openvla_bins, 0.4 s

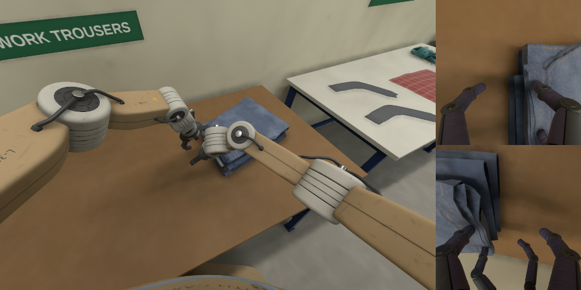R -42 37 688, -18 20 96, -83 49 -25, 108, tips 0 -64 145, 0 61 146. L -83 -19 746, 12 25 96, 78 -62 7, 77, tips 0 47 145, 0 -46 146. Base. Head 3 49. Camera 1416, 0 -66 -75

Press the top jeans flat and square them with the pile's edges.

128 130 130 128 128 128 190 128 131 129 128 128 128 128 130 130 128 128 128 149 128 126 128 128 128 128 128 128 128 128 128
